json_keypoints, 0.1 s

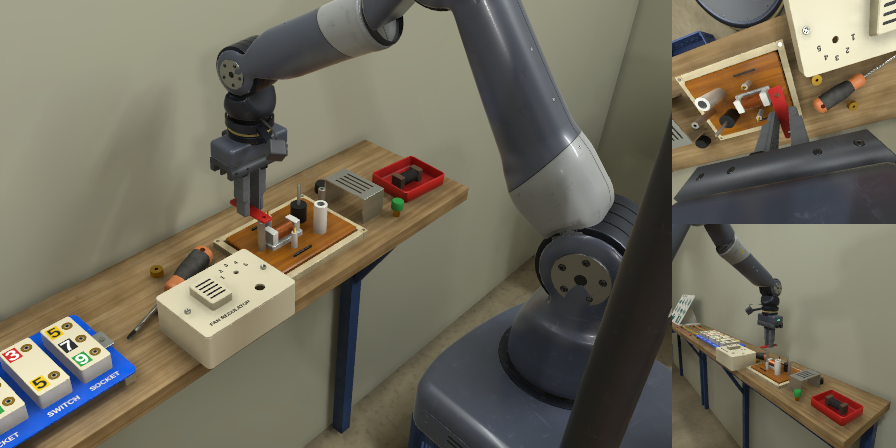R 539 150 101, 1 2 -100, -13 99 2, 17. Base. Camera -242 671 720, 61 -55 -57, -64 -76 4
{"arm": {"points": [538.0, 148.0, 220.9, 541.6, 131.9, 100.7, 536.9, 168.3, 101.3]}, "base": [0.0, 0.0, 0.000]}

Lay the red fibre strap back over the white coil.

{"arm": {"points": [531.2, 110.1, 216.3, 533.6, 101.6, 96.2, 531.0, 121.6, 96.5]}, "base": [0.0, 0.1, 0.000]}
